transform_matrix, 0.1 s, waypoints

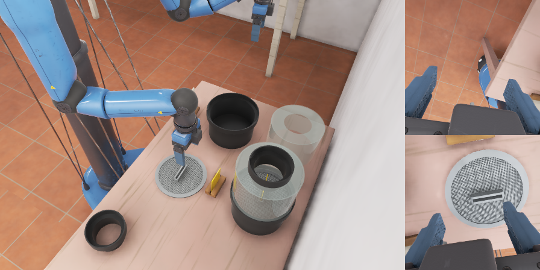R 389 -141 916, 0 0 -100, -14 -99 0, 82. L 478 418 1038, 0 0 -100, 0 -100 0, 94. Base. Camera 634 -689 1728, -21 60 -77, 94 33 0
right matrix: 0.990 -0.141 -0.001 0.389 -0.141 -0.990 0.002 -0.141 -0.001 -0.002 -1.000 0.916; gripper: 0.082
left matrix: 1.000 0.000 0.001 0.478 0.000 -1.000 0.000 0.418 0.001 0.000 -1.000 1.038; gripper: 0.094
base: 0.000 0.000 0.000

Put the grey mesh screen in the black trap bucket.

right matrix: 0.992 -0.126 0.001 0.368 -0.126 -0.992 0.001 -0.165 0.001 -0.001 -1.000 0.864; gripper: 0.093
left matrix: 1.000 0.000 0.001 0.478 0.000 -1.000 0.001 0.418 0.001 -0.001 -1.000 1.038
